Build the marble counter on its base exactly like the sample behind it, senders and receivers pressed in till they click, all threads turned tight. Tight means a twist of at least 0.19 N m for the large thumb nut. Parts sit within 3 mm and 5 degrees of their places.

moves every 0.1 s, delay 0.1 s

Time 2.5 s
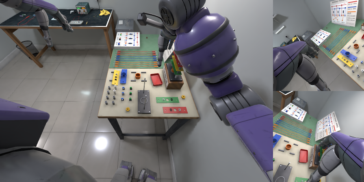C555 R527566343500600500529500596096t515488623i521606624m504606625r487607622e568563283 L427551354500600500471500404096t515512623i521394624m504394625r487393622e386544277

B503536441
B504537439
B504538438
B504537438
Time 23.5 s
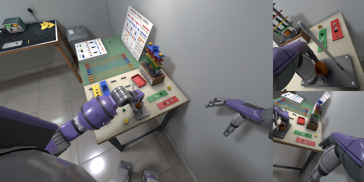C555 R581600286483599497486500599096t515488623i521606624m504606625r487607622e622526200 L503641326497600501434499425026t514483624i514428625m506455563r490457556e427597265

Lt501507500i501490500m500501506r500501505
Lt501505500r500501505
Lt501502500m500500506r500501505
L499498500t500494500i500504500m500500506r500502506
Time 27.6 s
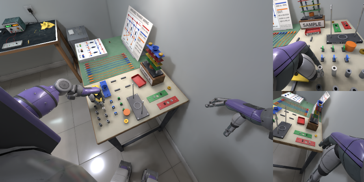C555 R581600286483599497486500599096t515488623i521606624m504606625r487607622e622526200 L447639329531591471432500427001t515466624i516443625m507456570r490460562e392572262

L514466503m500500497r500500497
L527461506
L536461509m500500497r500499497
L540464510500499500500
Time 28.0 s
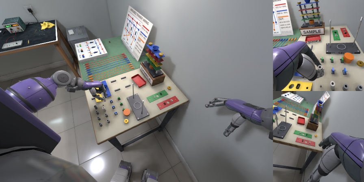C555 R581600286483599497486500599096t515488623i521606624m504606625r487607622e622526200 L457624332531591471432500427001t515466624i516443626m507456567r490460559e389567266

L542465510
L542465510m500500497r500499499
L542465510
L543465511
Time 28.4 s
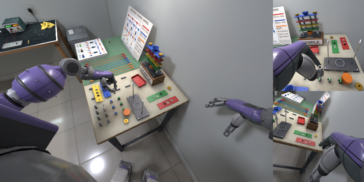C555 R581600286483599497486500599096t515488623i521606624m504606625r487607622e622526200 L474610335531591472433500426001t515466624i516443626m507456563r490458557e395569275

L543466510500499500500m500499499r499499499
L541468510
L537474509
L532483508500500499500
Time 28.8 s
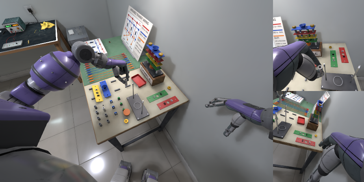C555 R581600286483599497486500599096t515488623i521606624m504606625r487607622e622526200 L491597339531591472433500425002t515466624i516443626m507455562r489457556e406572287

L519498504
L507509501
L500509500
hold
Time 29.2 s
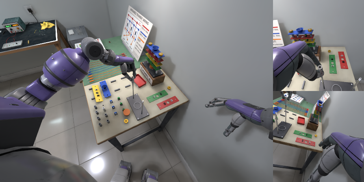C555 R581600286483599497486500599096t515488623i521606624m504606625r487607622e622526200 L496598340531591472433500426002t515466624i516443626m507455562r489457556e410574289

hold
hold
L500501500
L500502500501500498500
L500503499502500498500
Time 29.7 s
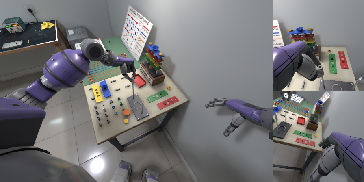C555 R581600286483599497486500599096t515488623i521606624m504606625r487607622e622526200 L496598340532590472433501426002t515466624i516443626m507455562r489457556e409574288

L499504499
L500505500
L500506501
L500505500
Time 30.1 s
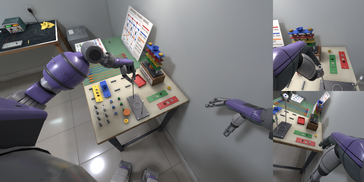C555 R581600286483599497486500599096t515488623i521606624m504606625r487607622e622526200 L496600340533591473433503426002t515466624i516443626m507455562r489457556e409575287

hold
L500501500
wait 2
L500509500
L500520500
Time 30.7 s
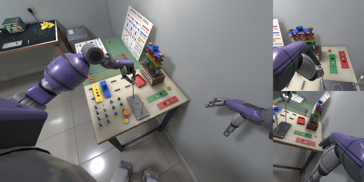C555 R581600286483599497486500599096t515488623i521606624m504606625r487607622e622526200 L496601340533591473433503426002t515466624i516443626m507455562r489457556e409575287

L500531499
L500536500
L500541500
L500541500
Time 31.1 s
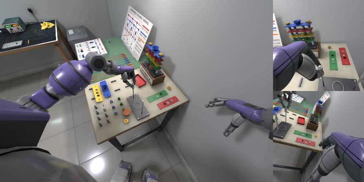C555 R581600286483599497486500599096t515488623i521606624m504606625r487607622e622526200 L496614340533590473433502426002t515466624i516443626m507455562r489457556e411580283

L500541499
L500539499
L500532500
L500524500
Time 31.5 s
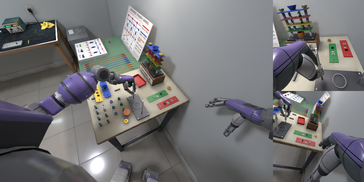C555 R581600286483599497486500599096t515488623i521606624m504606625r487607622e622526200 L496630340533590473433502426002t515466624i516443626m507455562r489457556e414584280

L500518500
L500513500
L500507500
L500503500
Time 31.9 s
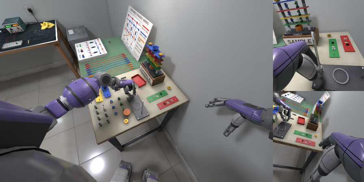C555 R581600286483599497486500599096t515488623i521606624m504606625r487607622e622526200 L496637340533590473433502426002t515466624i516443626m507455562r489457556e416586279

hold
hold
L500500500500499499500t502492498i501510497
Lt501497499i501503499
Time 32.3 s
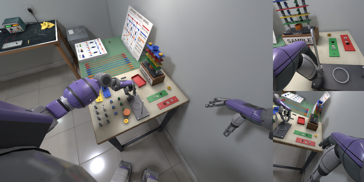C555 R581600286483599497486500599096t515488623i521606624m504606625r487607622e622526200 L496638340534590474434503425002t515466624i516443626m507455562r489457556e416586279

L500500500500500500500t500501500i500499500
L499499501t500501500i500499500
L495491504t500502500i500498500
L489481508t500502500i500498500
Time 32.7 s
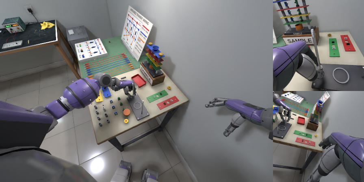C555 R581600286483598497486500599096t515488623i521606624m504606625r487607622e621526200 L495637341534590473434503425005t515468624i516441626m507455563r489457556e415585279

L478476511499503499500t500505500i499493500m500500502r500501502
L468479510498507498500t500511500i499488499r500501505
L465489501497512497500t500516500i499484499m500501507r500501505
L467498489495515497500t500515501i500485500m500501504r501501506
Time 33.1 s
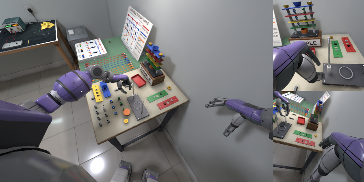C555 R581600286483599497486500599096t515488623i521606624m504606625r487607622e622526200 L484629344533589469427503432021t515478624i515429625m507456566r489458560e410580282

L475504479494517497500t500508500m499501508r501501505
L482505474494518496500t500503500i500496500r500501504
L490507470495518497500
L497507467494518498500m500500502
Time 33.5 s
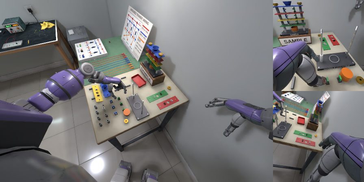C555 R581600286483598497486500599096t515488623i521606624m504606625r487607622e622526200 L475630333527585454413502452033t515486624i515420625m506457573r490460565e407578281

L506507467494517498500r500500501
L513506470493517498500
L522507474493517499500
L528508479494517499500
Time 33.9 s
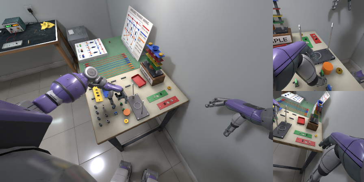C555 R581600286483599497486500599096t515488623i521606624m504606625r487607622e622526200 L479633320517579442403501474033t515487624i515420625m506457574r490460566e412581282

L524516485496513500500
L515523491497508500500
L506524496
L502518499
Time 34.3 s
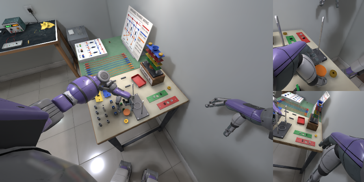C555 R581600286483599497486500599096t515488623i521606624m504606625r487607622e621526200 L486641315509576436401501487033t515487624i515420625m506457574r490460566e421585286

L500510500
hold
hold
hold
Lt500495500i500505500
